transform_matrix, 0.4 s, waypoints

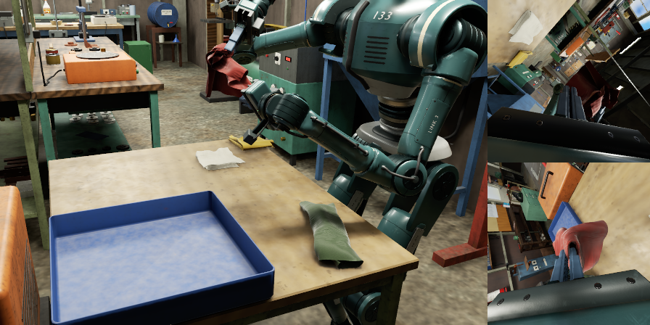R 453 -103 369, 64 41 -65, -30 -65 -70, 6. L 441 -21 256, 5 -99 -11, 56 -7 83, 2. Base. Camera 873 958 518, -37 -85 -37, -92 40 2
right matrix: 0.706 -0.299 0.642 0.453 -0.644 -0.648 0.406 -0.103 0.295 -0.700 -0.650 0.369; gripper: 0.006
left matrix: 0.830 0.555 0.046 0.441 0.100 -0.066 -0.993 -0.021 -0.548 0.829 -0.110 0.256; gripper: 0.002
base: 0.000 0.000 0.000

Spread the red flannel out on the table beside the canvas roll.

right matrix: 0.706 -0.299 0.642 0.451 -0.644 -0.649 0.405 -0.116 0.295 -0.700 -0.651 0.361; gripper: 0.005
left matrix: 0.989 0.148 0.028 0.436 0.054 -0.171 -0.984 -0.002 -0.141 0.974 -0.177 0.284; gripper: 0.003
